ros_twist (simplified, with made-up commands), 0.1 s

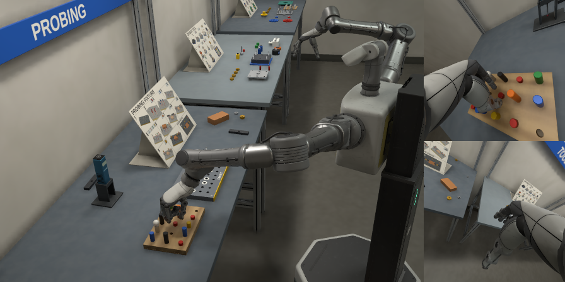R 508 -442 298, 0 0 -100, 100 0 0, 104, tips 9 -10 133, 25 112 135, 7 113 135, -11 113 131. L 466 699 55, 0 0 -100, -51 -86 0, 15, tips 15 -28 134, 16 -72 136, 7 -47 80, -11 -43 71. Base. Camera -357 1548 1000, 53 -70 -48, -81 -58 -5

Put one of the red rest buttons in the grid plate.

right_twist: {linear: {x: 0.000, y: 0.000, z: 0.000}, angular: {x: 0.00, y: 0.00, z: 0.00}}
right_gripper: {position: 0.104}
right_thumb: {thumb_x: 0.000, thumb_y: 0.000, thumb_z: 0.000}
right_index: {index_x: 0.000, index_y: 0.000, index_z: 0.000}
right_middle: {middle_x: 0.000, middle_y: 0.000, middle_z: 0.000}
right_ring: {ring_x: 0.000, ring_y: 0.000, ring_z: 0.000}
left_twist: {linear: {x: 0.010, y: 0.005, z: -0.042}, angular: {x: 0.00, y: 0.00, z: 0.00}}
left_gripper: {position: 0.015}
left_thumb: {thumb_x: 0.000, thumb_y: 0.000, thumb_z: 0.000}
left_index: {index_x: 0.000, index_y: 0.000, index_z: 0.000}
left_middle: {middle_x: 0.000, middle_y: 0.000, middle_z: 0.000}
left_ring: {ring_x: 0.000, ring_y: 0.000, ring_z: 0.000}
cmd_vel: {linear: {x: 0.000, y: 0.000}, angular: {z: 0.00}}
